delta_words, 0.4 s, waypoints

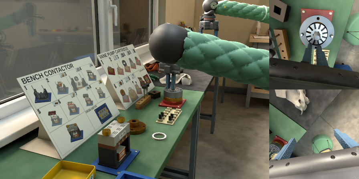R 438 194 1559, 0 100 -1, 87 0 49, 110. L 175 373 1225, 0 100 0, 83 0 -55, 14. Camera 474, 0 30 95, 100 1 0

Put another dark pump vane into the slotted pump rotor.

R right 0 tipaway 0 L left 24 down 1 near 74 ccw 41
